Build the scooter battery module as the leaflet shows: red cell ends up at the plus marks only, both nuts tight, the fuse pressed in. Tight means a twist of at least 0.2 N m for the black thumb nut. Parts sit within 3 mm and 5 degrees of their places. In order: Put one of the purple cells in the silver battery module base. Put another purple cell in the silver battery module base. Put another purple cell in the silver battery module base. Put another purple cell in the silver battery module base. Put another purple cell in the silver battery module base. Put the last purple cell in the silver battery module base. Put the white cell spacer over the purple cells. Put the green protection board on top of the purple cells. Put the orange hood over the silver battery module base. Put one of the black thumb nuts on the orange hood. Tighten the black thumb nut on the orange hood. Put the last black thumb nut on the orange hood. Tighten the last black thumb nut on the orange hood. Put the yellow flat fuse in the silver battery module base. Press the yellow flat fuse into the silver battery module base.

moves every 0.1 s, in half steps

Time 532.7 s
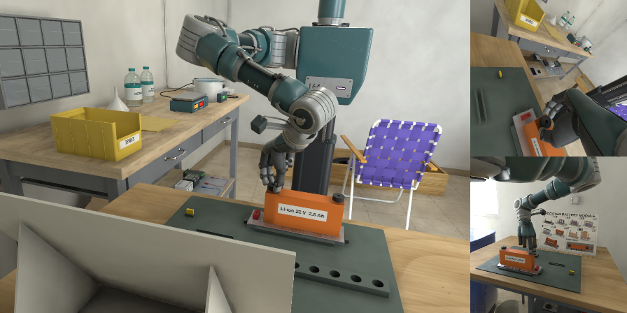C520 R525577418500600500467500594025t515526625i523567625m506565626r490540566l479539560e481500444

Rt500501500i500495500m500494500
Ri500495500m500494500
Ri500495500m500499499
Rt500503499i500499500m500498499
Rt501510498i500498499m500496498r500500499l500500499
Rt501514496i499496498m500493497r500500497l500500497
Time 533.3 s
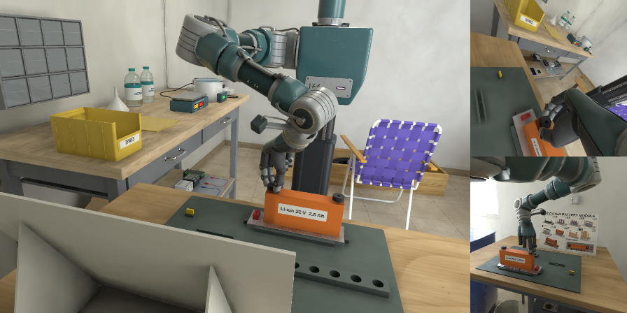C520 R525577418500600500467500594020t515527625i524562626m506561626r490540566l479539560e481500444

Ri499495498l501500497
Rm500493497r500500497
Rt501512497r500500497l501501497
hold
Rr500500497l500500498
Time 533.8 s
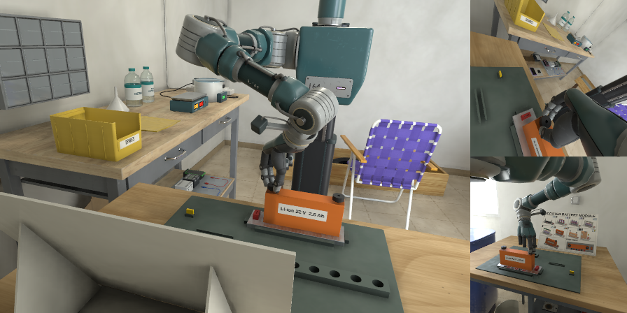C520 R525577418500600500467500594018t515528624i523562625m507561625r490540561l479540555e481500444

R502498501500512500500r500500497l500500498
R502498501500534500500
R502498501500562500500
R502498501500588500500r499501498l500501498e464510529
R502498501498604499500t502514496i499494498m499492497
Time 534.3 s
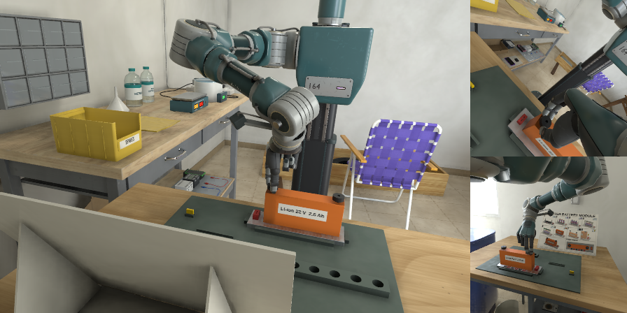C520 R525577418500600500516500599018t514528624i523562625m507561626r490540557l479541552e476502448

R502498501498610499500t502516496i499493498
R502500501500610500500t503517496m499491497r500502499l500501499
R502498501500610500500
R502500501498612499500m500490496
R502500501498612499500i499492498r500501499
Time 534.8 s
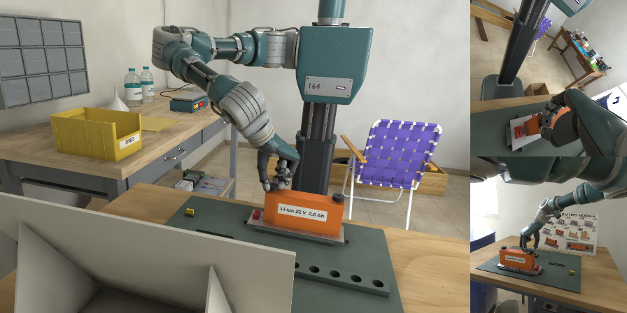C520 R525577417500600500592500540018t514529625i524562625m506561626r490542556l478542551e461505465

R501500503498610499500
R501500503499610502500
R501500503498598499500e480432550
R502500501498576499500
R502500501499560502500
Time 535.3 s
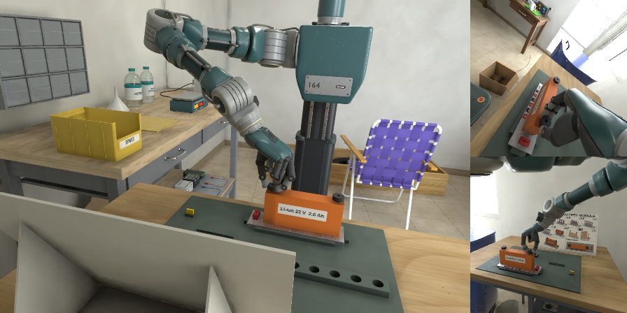C520 R525577417500600500591500460017t515529625i524562626m507561626r490543555l478542551e453495479

R501500503499554502500
R501500503498552499500t503512497i498493498m499492497e501474512
R503500504500550500500t503513496i498492497m499491496e493506517
R503500504500550500500t503515495e485540524
R503500504500552500500t503516495i498491497m499490496
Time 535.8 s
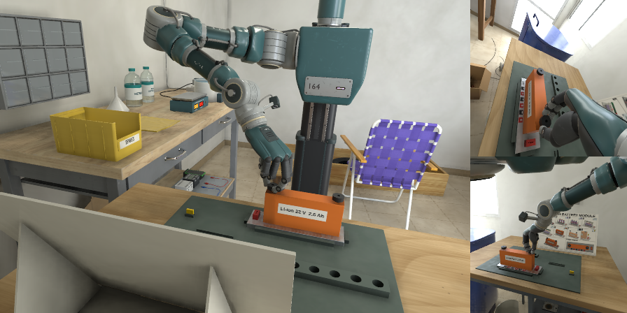C520 R525577417500600500564500423017t516529624i524562625m506561626r490543555l478542551e452493483

R503500504499554502500
R503500504499566502500
R501500503499580502500
R502500501500592500500
R502500501500602500500t501515496i499490497
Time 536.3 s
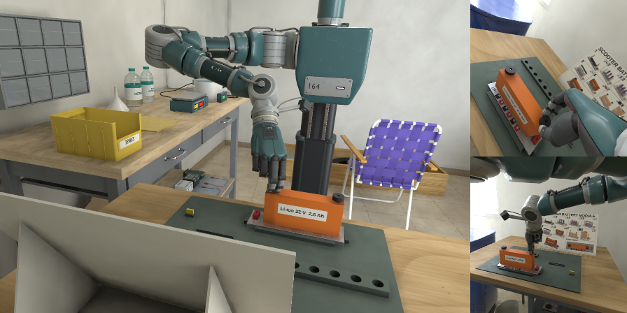C520 R524577417500600500501500400017t517529624i523563626m506560626r490543555l478542551e452505480

R504500502499608502500e544530408
R504500502501612503500
R504500502501612503500m500493497e566530402
R503500504502610501500e570512411
R503500504501586503500e556494433
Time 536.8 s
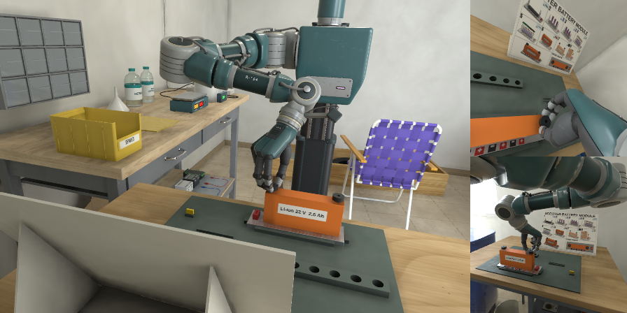C520 R524577417501600499423500436017t516529625i524561625m506560626r490543555l478542551e467512457

R503500504503544504500
R503500504501514503500
hold
R504500502502500501500t501512497i498494498m500495498
R504498502502498501500t500506499i499497499m500497499e498488499
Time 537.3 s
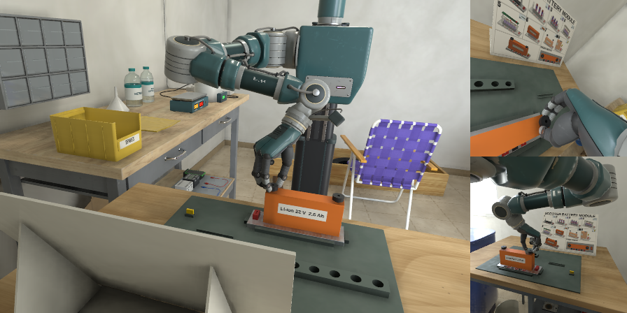C520 R524577417500600500412500453018t515529625i524562625m506560626r490543555l478542551e471511453

R502496501502496501500t499500500i500499500m500499500e498478499
R502494501500488500500t500499500i501500500m500501500e496470503
R504492502500476500500t500499500i500501500m500502500e489466508
R504492502500454500500t500499500i500502500m500502500e475464525
R504494502500426500500t500498500i500503500m500503500e457476552
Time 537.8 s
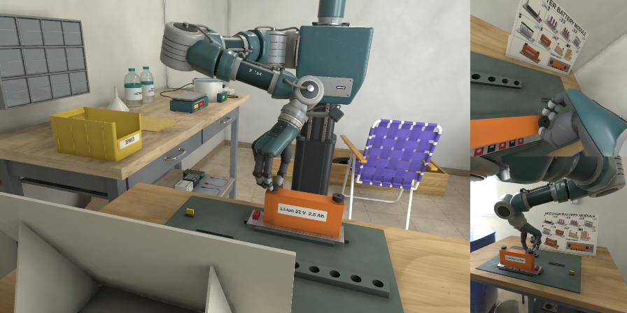C520 R525576417500600500422500437022t515526625i524564626m506562626r490543555l478542551e469504455

R502498501500406500500t500493500i500508500m500511499r500499504l500499503
R502498501500394500500t500491499i500511499m500516498
R502498501500390500500t500494499m500510499r500498507l501498506
R504500502500388500500i500504500r500499504l500499504e450474598
R504500502500394500500l500500503
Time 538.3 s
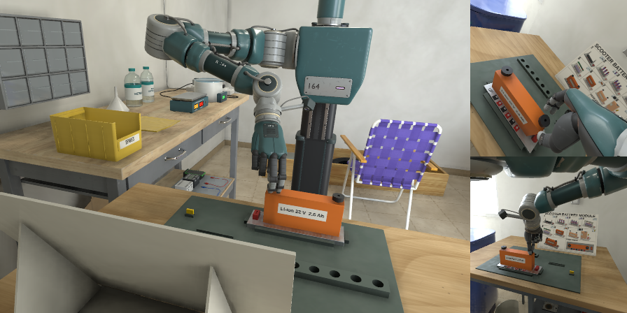C520 R525576418499600500513501401042t515518624i524575625m506576625r490541562l478540557e454499476

R503498499501406498500m501499500r500500502l500500502
R503498499499418497500r500500502e499448522
R503498499499432497500r500500502
R503498499499446497500r500500502l501500501
R501498498500454500500e515462485
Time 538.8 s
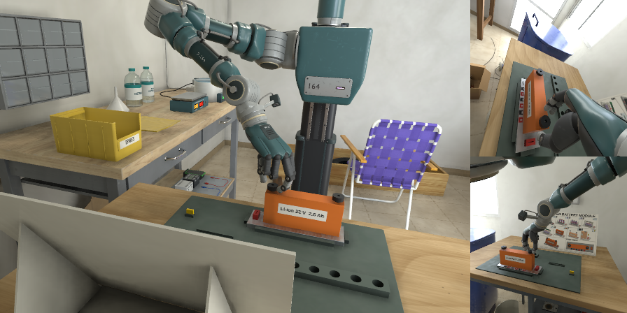C520 R525576418500600500567500426042t515518624i524575626m507575625r490541565l478540558e455485480

R501498498500458500500e499502497
R504500502500458500500l500499501e487542507
R503500504500450500500
R503500504500438500500
R505498503501428498500
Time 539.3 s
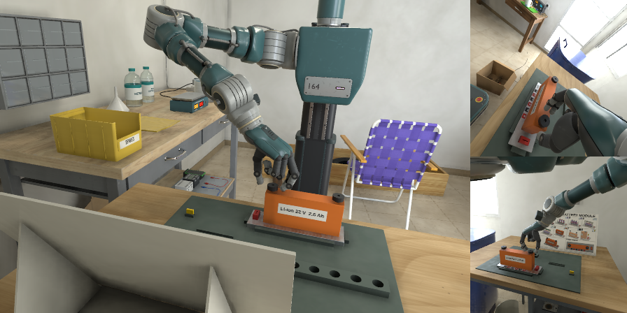C520 R525575417499600500594500467042t515518624i524575626m507575625r490540566l479539560e453493480

R505500503500418500500
R505500503500402500500e523536444
R504500502500392500500
R504498502500388500500e548516419
R504500502502388501500e559504416
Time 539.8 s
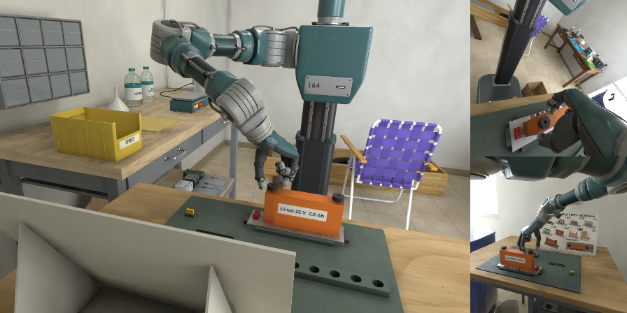C520 R525575418500600499589500545042t515518624i524575626m507575625r490540566l479539560e460502465

R502500501501386503500
R501500503501386503500e565500426
R499498502499386502500
R499500502499388502500e559488445
R500500500500388504500
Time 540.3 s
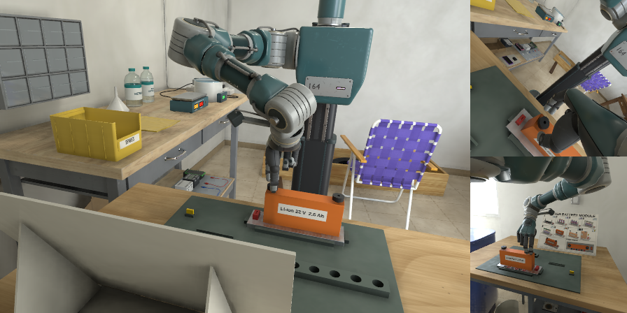C520 R525575418502600500499500600042t515518624i524575626m507575625r490540566l479539560e475501449

R500502500500408504500
R500506500498448504500e523494483
R499510502
R500506500499498502500
hold
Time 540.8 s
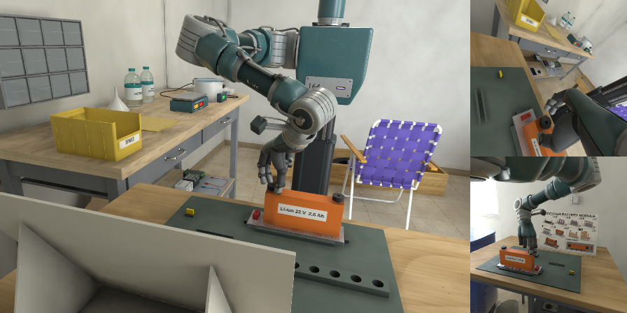C520 R525577418500600500466500594042t515518624i524575626m507575625r490540566l479539560e481500444

hold
R504498502
Rt500504501i499494500m500496501
hold
Rt500505500i500494500m500495500
Rt500505500i500494500m500494500
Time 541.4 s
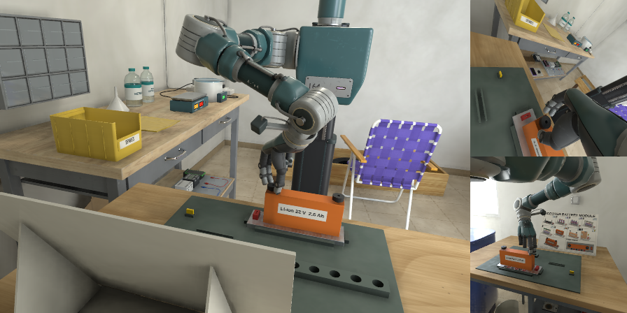C520 R525577418500600500467500594033t515522625i523569626m507571626r490540566l479539560e481500444

Rt500505500i500494500m500494500
Rt500505500i500494500m500495500
Rt500505500i500494500m500494500
Rt500500499i500494500m500494500
Ri500498500m500494500
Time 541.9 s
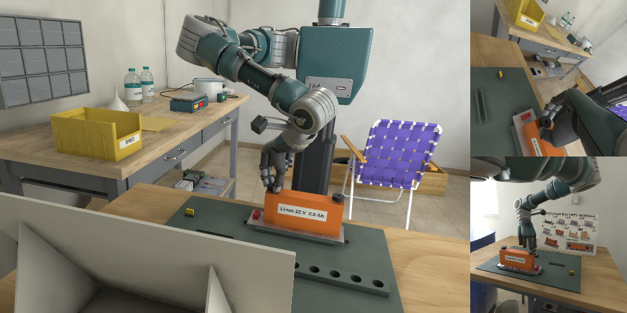C520 R525577418500600500467500594021t515526625i524561626m507562626r490540566l479539560e481500444

Ri500499499
Rt501514498i499493498m499496498r500500499l500501499
Rt502525493i498488496m499491495r500500497l501500497
Rt502526493i498488496m499491495
Ri498487495m500490495r500500497l501500497
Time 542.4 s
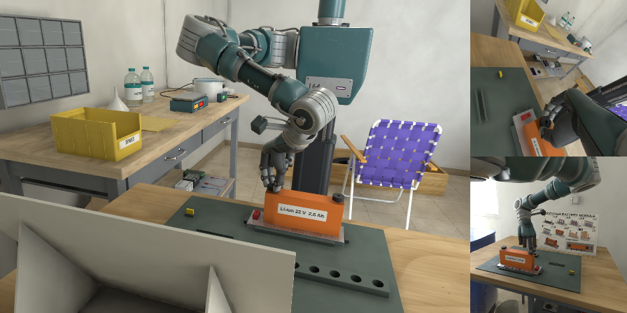C520 R525577418500600500467500594017t514528624i524560626m506560625r490540563l479539557e481500444

Rr500500497l501500497
hold
Rr500500497l500500498
hold
Rt504524492r500501497l500501498
R502500501500510500500
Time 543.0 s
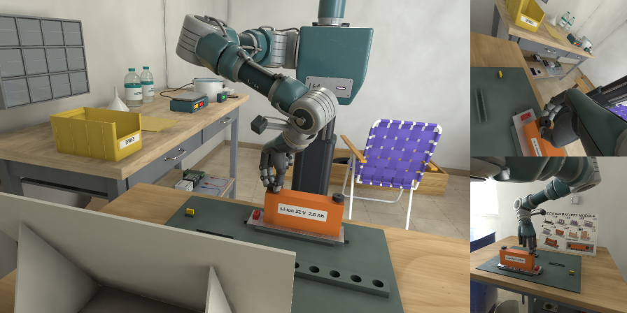C520 R525577418500600500467500594017t515528624i525559626m507560625r491541558l479540553e481500444

R504500502500532500500
R504500502500560500500r499501498l500501499e477510517
R504500502500586500500
R504500502498604499500t505525491i496486495m499489495r499501499l500501499e450510543
R502500501498610499500t505528490i496485494m498488494r500502499l500501499
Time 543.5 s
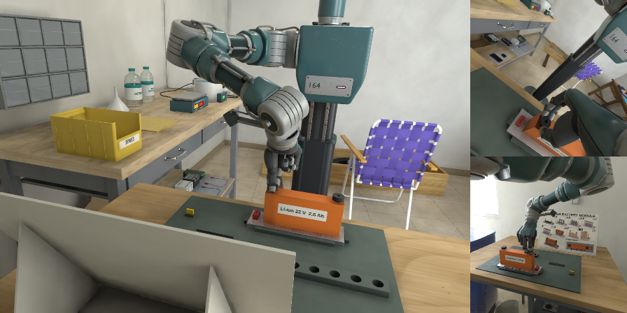C520 R525577418500600499534501594017t515528624i524560626m507560625r490542556l478541551e474502450

R502500501500610500500t505531488i496483493m498486493
R502500501500610500500t506532487i496482493
R502500501498610499500
R502500501498610499500
R502500501498610499500
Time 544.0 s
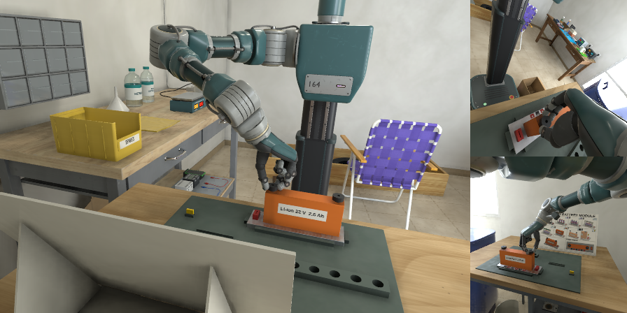C520 R525577417500600500597500523016t516529624i522561626m505560625r490543556l478542551e458505468

R502500501497610501500
R502500501497600501500t504531488i498480492
R501500503498578499500e494426528
R501500503498560499500
R501500503499552502500
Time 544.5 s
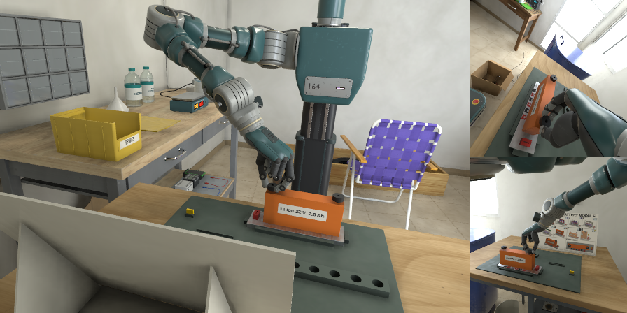C520 R525577417500600500587500451016t515529624i524561626m505560625r490543556l478542551e453493480

R501500503499550502500e503466506
R503500504499550502500e497496510
R503500504500550500500e487534520
R503500504500550500500e483554523
R503500504499550502500
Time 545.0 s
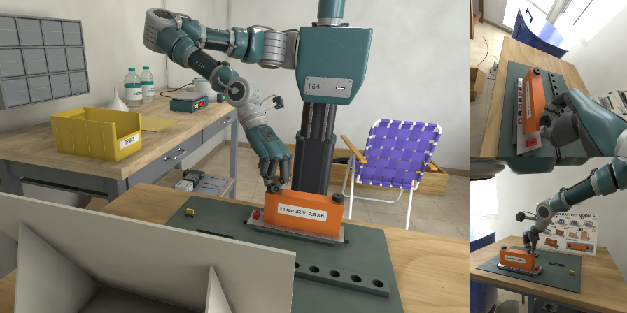C520 R525577417500600500558500418016t515529624i524561626m505560625r490543556l478542551e452495484

R503502504501562503500
R501502503499578502500
R501500503499592502500e514542460
R501500503499602502500
R502502501499610502500e541532411
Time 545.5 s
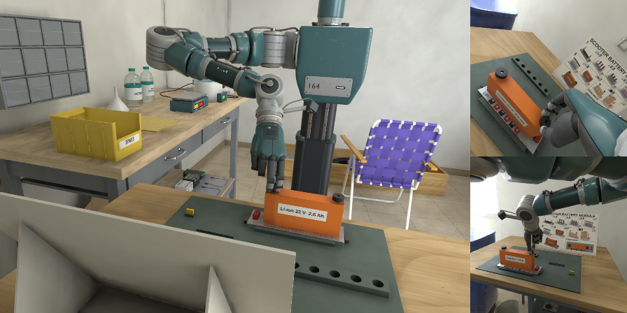C520 R525577417501600500485500401016t513529624i524560626m505560625r490543556l478542551e454506477

R502500501499612502500
R501500503501596503500e557530415
R501500503501554503500
R500500504501518503500t512531488m500484493
hold
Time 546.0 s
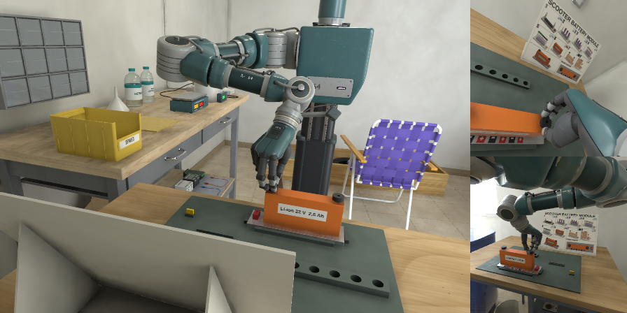C520 R525577417500600499436499423016t509529624i524558625m506562626r490543556l478542551e464511461

Rt514531488
R500500504502510501500
R500500504502532501500
R500500504502548501500e530510466
R500500504502552501500e532488461
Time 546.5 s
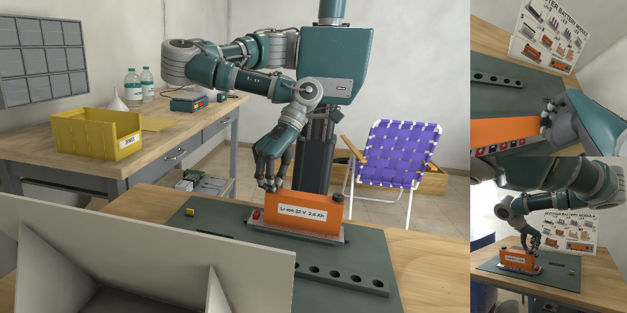C520 R525577417500600499423500436015t513529624i524557625m507562626r490543556l478542551e467513457

R499500506502544501500e530476466
R499500506502526501500
Rt512532487i497486494m498482492
hold
hold
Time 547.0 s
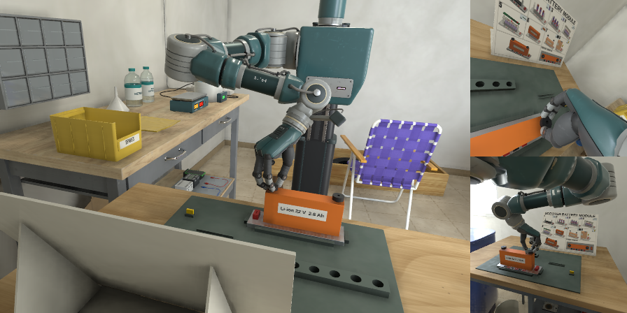C520 R525577417500600499412500453015t512529624i525556625m507562626r490543556l478542551e471510453

Rt508520494i497491497m499489496
Rt501503499i499499499m500498499e501490498
Rt500499500i499501500m500501500
Rt500499500i500501500m500501500
Rt500499500i500501500m500502500
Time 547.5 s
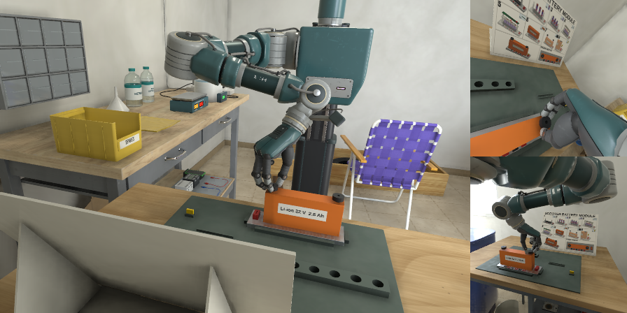C520 R524577417500600500412500453020t512526624i525559626m507564626r490543556l478542551e471509452

Rt500498500i500502500m500502500
Rt501494499i500510499m500506499r500498502l500499502
Rt502490500i499517499m499511499r500499504l500499503
Rt503493500i499517499r500498507l501497504
Rt502497500i499508500l501499505
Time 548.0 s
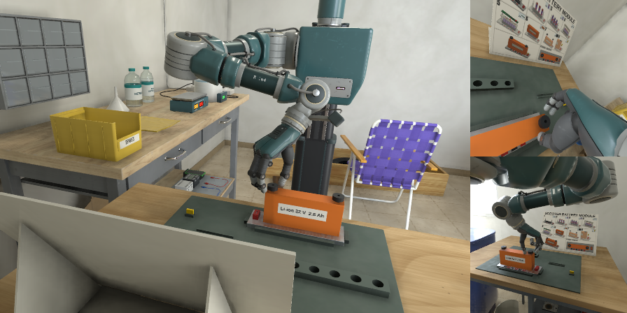C520 R524577418500600500412500453043t514518624i524577625m507575625r490541561l479539555e471509452

Ri499501501m500501500r500500504
Ri499498501r500500502l500500503
Rr500500502e501488498
Ri500499500l500500502
R502490501r500499501e501480498
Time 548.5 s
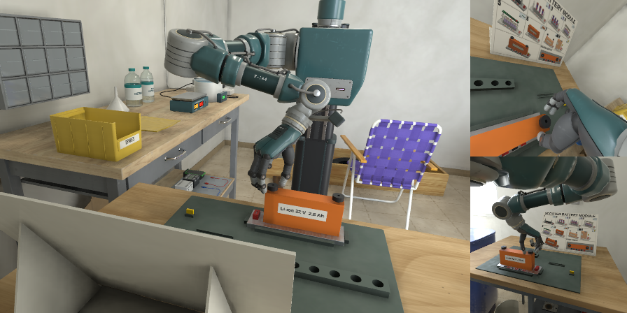C520 R524577418500600500412500453042t515518624i524575626m507575625r490541565l478539559e472507452

R504474502r500499501e496484503
R501462503498496499500e489486512
R494460503498488499500
R485466503498478499500
R479486505499470497500
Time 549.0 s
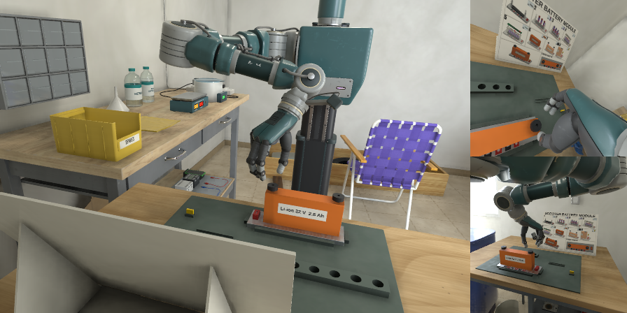C520 R522568418501600499417500444042t515518624i524575626m507575625r490540566l478540559e468502456

R475502505497464496500
R472508506497462496500
R474506506497462496500
R476506507497462496500
R475506505497462496500
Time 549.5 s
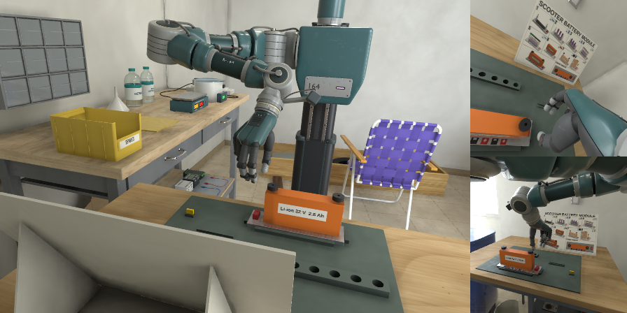C520 R515570419505600498441501419042t515518624i524575626m507575625r490540566l478540559e456502472

R475508505497462496500e464498580
R472508506497462496500e470498582
R474508506498462495500
R472508506498464495500
R474508506497464496500
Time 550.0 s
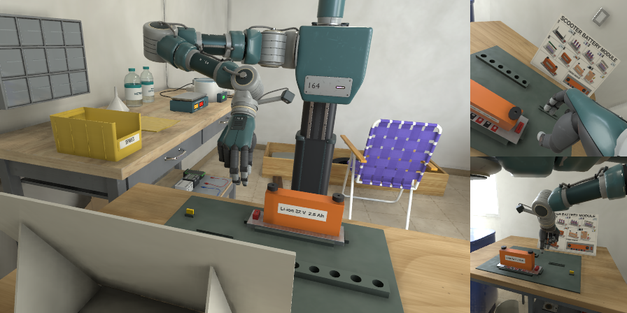C520 R508573420508600499469502405042t515518624i524575626m507575625r490540566l478540559e448502493

R475506505497462496500
R475506505497462496500
R472508506498462495500
R472508506498462495500
R473508504498462495500
